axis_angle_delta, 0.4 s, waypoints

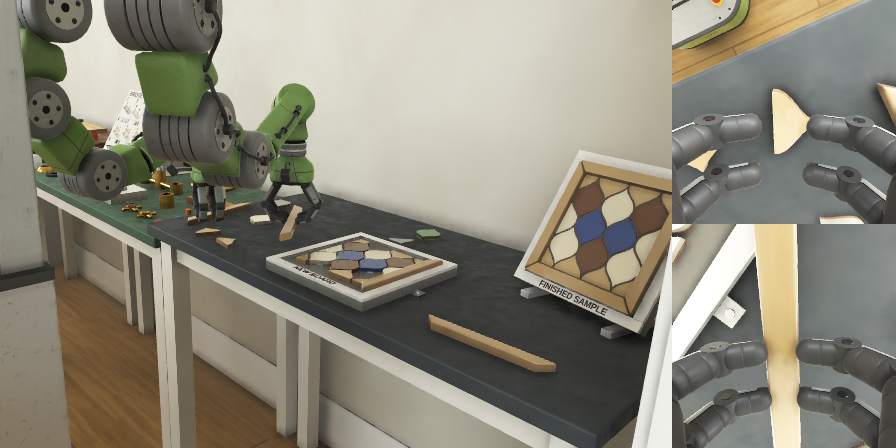R 520 76 59, 0 0 -100, -66 75 0, 17, tips 18 -17 129, 18 15 130, -18 16 130, -18 -17 130. L 432 270 35, 0 0 -100, 41 91 0, 27, tips 19 21 131, 18 -22 131, -18 -22 131, -18 21 131. Base. Camera -346 -955 463, 67 69 -29, 72 -69 3

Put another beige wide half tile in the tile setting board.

right position: 0.8 -5.7 0.1; rotation: 0.01 0.00 -1.00 22.0; gripper: 0.2; thumb: 0.0 0.8 -0.4; index: 0.0 -1.4 -0.8; middle: 0.0 -1.5 -0.8; ring: 0.0 1.6 -0.9
left position: 0.0 0.0 0.0; gripper: 2.7; thumb: 0.0 0.0 0.0; index: 0.0 0.0 0.0; middle: 0.0 0.0 0.0; ring: 0.0 -0.1 0.0
base: 0.0 0.0 0.0
